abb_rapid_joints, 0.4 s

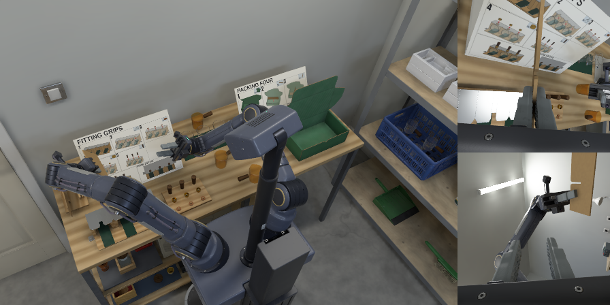R joints -1 70 19 85 85 83 -67, 468 144 1144, -17 86 49, 5 50 -87, 32. L joints 36 14 0 84 27 71 -39, 469 405 1158, 42 -52 -75, 2 -82 57, 3. Torso joints 588. Base. Camera -488 423 2323, 54 -34 -77, -48 -88 5
T_ROB_R: MoveAbsJ [-1.0,69.6,18.9,85.0,84.6,83.4,-67.4], vmax, fine, tool0;
T_ROB_R: g_MoveTo 32.1;
T_ROB_L: MoveAbsJ [36.5,14.0,-0.3,84.0,27.4,71.2,-39.1], vmax, fine, tool0;
T_ROB_L: g_MoveTo 3.3;
Set_torso [587.9];
Set_base [0.0,0.0,0.0];

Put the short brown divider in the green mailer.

T_ROB_R: MoveAbsJ [-1.0,69.7,18.9,85.0,84.8,83.3,-67.6], vmax, fine, tool0;
T_ROB_L: MoveAbsJ [35.0,7.6,3.3,99.1,41.6,69.0,-38.8], vmax, fine, tool0;
T_ROB_L: g_MoveTo 0.0;
Set_base [0.0,-0.1,0.0];
